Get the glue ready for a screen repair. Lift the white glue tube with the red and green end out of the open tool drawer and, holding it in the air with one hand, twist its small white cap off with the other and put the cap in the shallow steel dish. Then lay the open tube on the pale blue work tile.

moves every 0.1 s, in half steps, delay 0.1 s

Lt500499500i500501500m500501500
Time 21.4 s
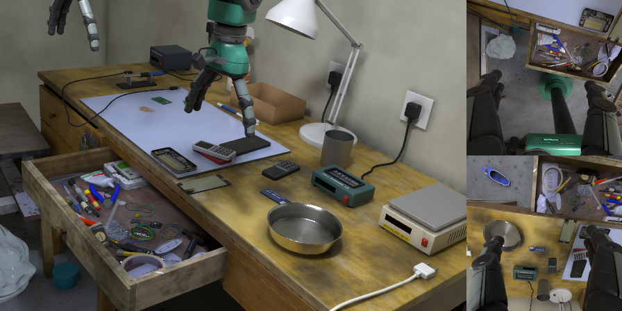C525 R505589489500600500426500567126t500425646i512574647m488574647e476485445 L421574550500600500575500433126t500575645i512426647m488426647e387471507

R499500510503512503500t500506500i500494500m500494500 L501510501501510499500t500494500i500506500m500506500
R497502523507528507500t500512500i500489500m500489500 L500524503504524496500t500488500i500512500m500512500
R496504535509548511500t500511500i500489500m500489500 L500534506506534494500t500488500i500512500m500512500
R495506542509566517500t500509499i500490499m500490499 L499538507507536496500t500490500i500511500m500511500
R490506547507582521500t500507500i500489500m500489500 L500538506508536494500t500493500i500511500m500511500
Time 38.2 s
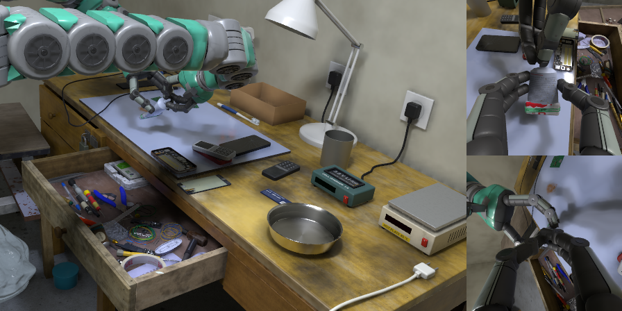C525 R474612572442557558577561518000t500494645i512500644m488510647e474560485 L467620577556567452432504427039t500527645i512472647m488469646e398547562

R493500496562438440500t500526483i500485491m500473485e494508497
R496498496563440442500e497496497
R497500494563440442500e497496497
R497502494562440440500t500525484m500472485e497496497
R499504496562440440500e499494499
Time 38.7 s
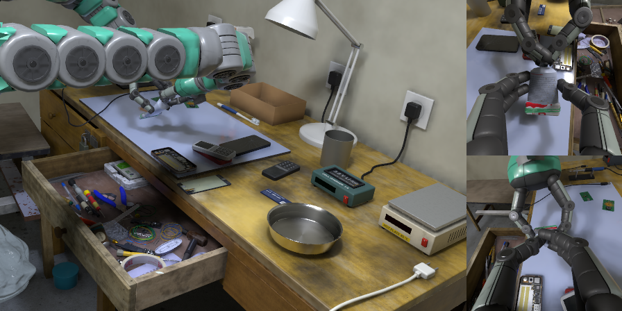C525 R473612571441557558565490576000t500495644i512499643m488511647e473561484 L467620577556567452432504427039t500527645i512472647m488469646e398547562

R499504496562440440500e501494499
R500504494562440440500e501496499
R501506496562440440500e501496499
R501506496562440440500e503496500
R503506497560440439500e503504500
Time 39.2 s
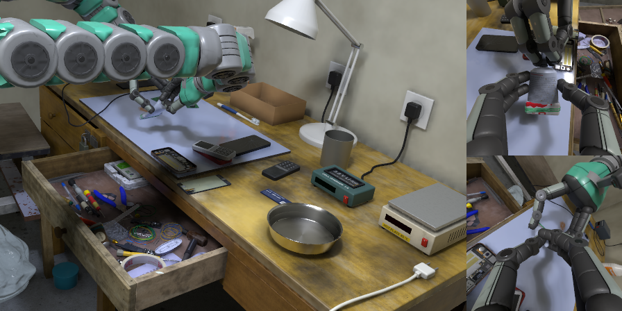C525 R473613570441556558498428569000t500495644i512499643m488510647e473559484 L467620577556567452432504427039t500527645i512472647m488469646e398547562

R504504499560440439500e503506500
R504504499562440440500e504502501
R506506500562440440500e506504500
R504504501562440440500e504508501
R504502501563440439500e503512500
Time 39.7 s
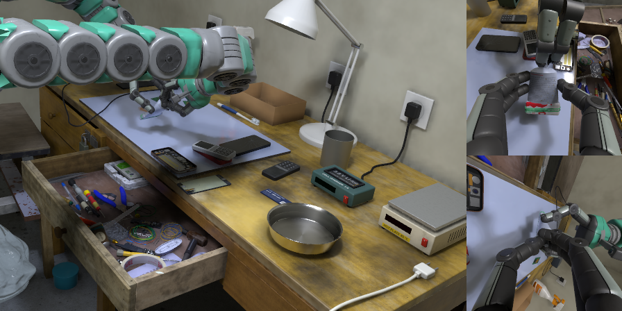C525 R474614570441557557433426505000t500495644i512499643m488510647e474561484 L467620577556567452432504427039t500527645i512472647m488469646e398547562

R506502503559444443500e503508500
R504500504549452450500e504502501
R503500503537466463500e501506501
R501500501520482480500t500521487i500489493m500474486
Rt500516491i500493496m500478489
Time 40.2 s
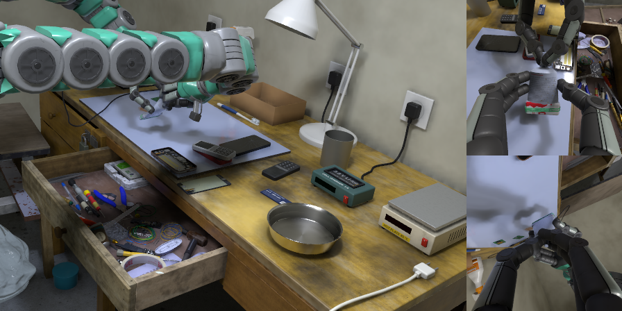C525 R475615570441557557420469449000t500495644i512499643m488510647e474563484 L467620577556567452432504427039t500527645i512472647m488469646e398547562

Rt500510495i500498499m500483492
Rt500509496m500484493
Rt500507497i500498499m500489495
Rt500502499i500499499m500497499
Rt500500499i500500499m500501500
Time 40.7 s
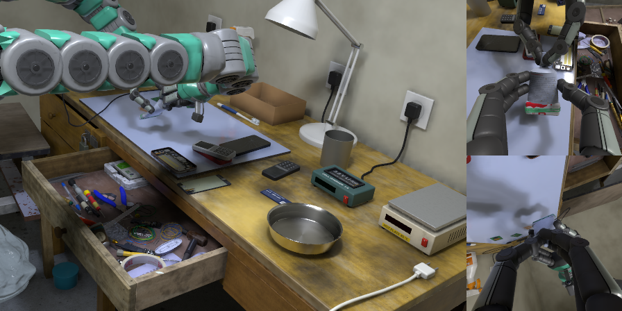C525 R475615570441557557420471448000t500493645i512500643m488511647e474563484 L467620577556567452432504427039t500527645i512472647m488469646e398547562

Rt500499500i500501500m500501500
Rt500499500i500501500m500501500
Rt500498500i500502500m500502500
Rt500493500i500509501m500506499
Rt500490500i500514502m500509499
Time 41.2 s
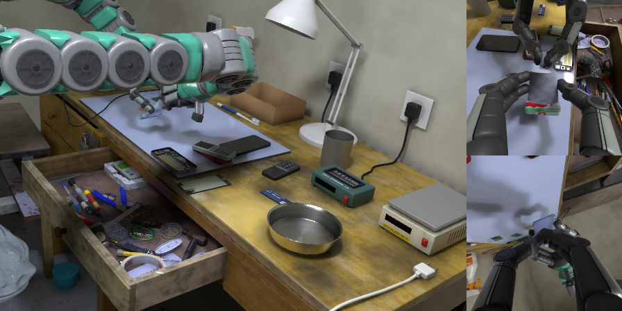C525 R475615570441557557420471448000t500491645i512502643m488514647e474563484 L467620577556567452432504427039t500527645i512472647m488469646e398547562

Ri500513503m500506500
Ri500509502m500501500
R500500500496504504500
R501500499485514516500t500499501i500503501m500498500
R500498497472528528500
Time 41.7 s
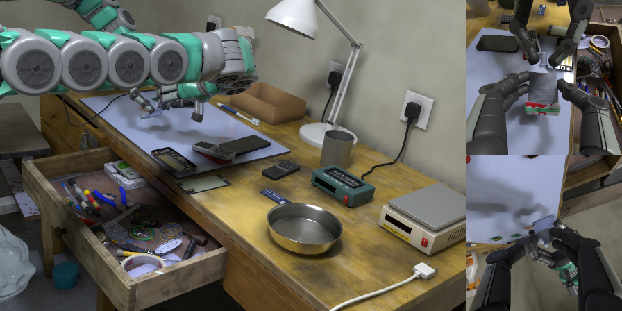C525 R475615571441557557420467450019t500482645i512516646m488519647e475562484 L467620577556567452432504427039t500527645i512472647m488469646e398547562

R499498496459540541500
R493500496447550551500
R496496499440558558500
R496498496435562563500
R497496497433564565500
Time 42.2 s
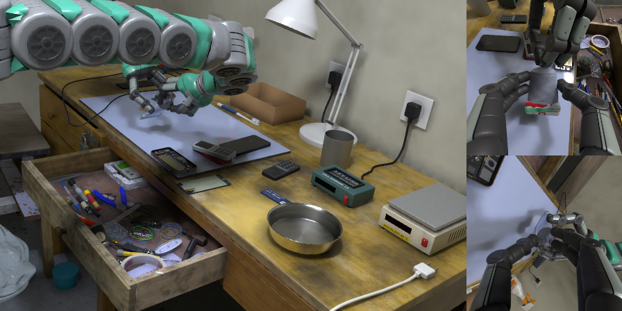C525 R474614570441556558435424508020t500481646i512518647m488518647e479549484 L467620577556567452432504427039t500527645i512472647m488469646e398547562

R496494499433564565500
R497492500431564564500
R497496500431564567500
R497496503431564567500
R501494504433564565500
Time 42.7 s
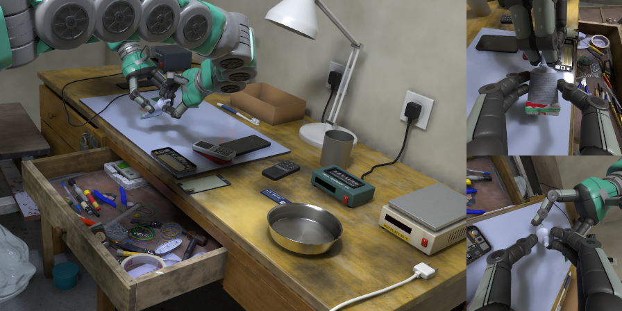C525 R473613570441556557509434574020t500481646i512518647m488518647e484543483 L467620577556567452432504427039t500527645i512472647m488469646e398547562

R501494504433564565500
R503494506433566565500
R503496506433566565500
R503496506433566565500
R504498504433566565500
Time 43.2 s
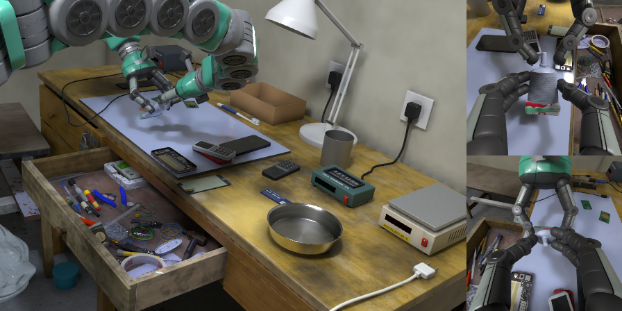C525 R473612571441557558574508567020t500481646i512518647m488518647e486541484 L467620577556567452432504427039t500527645i512472647m488469646e398547562

R504500504433564565500
R504502504433564565500
R506502503431566567500
R504502501431566567500
R506504500433566565500
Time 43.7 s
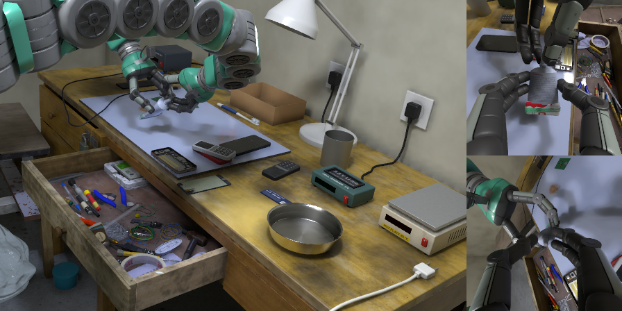C525 R475612572441557557566575494020t500481646i512518647m488518647e487542484 L467620577556567452432504427039t500527645i512472647m488469646e398547562

R507506499433566565500
R504506499433566565500
R503504497433566565500
R501504496435562563500
R501504496448550553500
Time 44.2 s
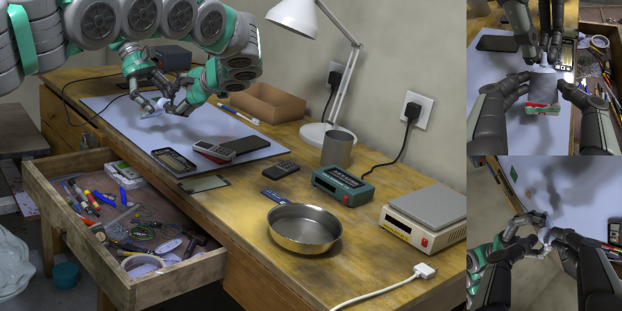C525 R476613572442557558494568427020t500481646i512518647m488518647e489542484 L467620577556567452432504427039t500527645i512472647m488469646e398547562

R500504497462538538500
R500502500480520520500
R500500500493506507500
R500500500
hold
